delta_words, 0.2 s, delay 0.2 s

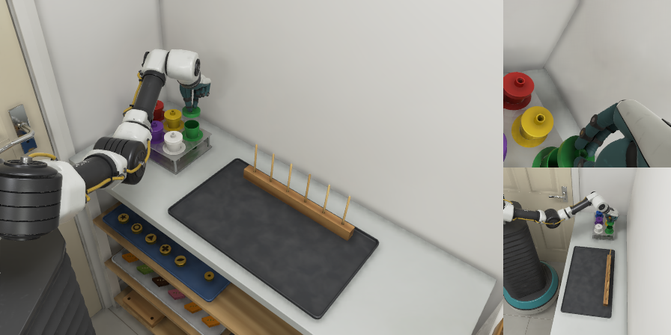R -139 799 1133, 0 100 0, 15 0 99, 6, tips 15 37 124, 24 58 125, 6 58 125, -10 43 56, -22 42 51. Base. Camera 1815, 3 67 74, 100 -5 0

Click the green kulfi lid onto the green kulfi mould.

R left 1 down 6 tipaway 0 close 6t500511496i499495498m500494497r500499500l500500500 B500500500
